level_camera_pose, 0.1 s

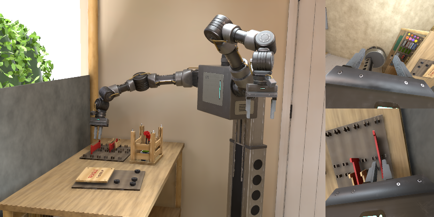R -393 529 2246, -7 91 -40, -98 0 18, 16. L 380 235 1419, 1 100 0, -100 1 7, 80. Base. Camera 618, 0 15 99, 100 -2 0
R402632812493591460402500518016 L595559605501600500400501507080 B500500500

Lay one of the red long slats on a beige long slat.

R402633811 L595559605500600500400500507080
